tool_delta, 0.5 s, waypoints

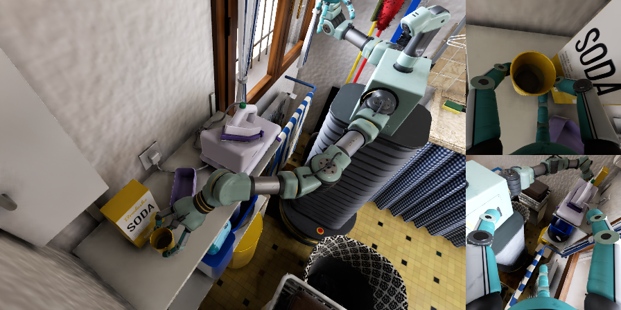R 399 396 1019, -16 53 -83, -91 24 33, 142, tips 0 -82 147, 71 41 147, -71 41 147. L -185 667 237, -74 60 -29, -67 -69 26, 45, tips 0 16 146, 48 -30 148, -15 -10 146. Camera 739, 2 79 62, 100 -2 0

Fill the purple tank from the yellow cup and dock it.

R499500499500500500500 L443537431494483500486t500495498i488509500m502500499
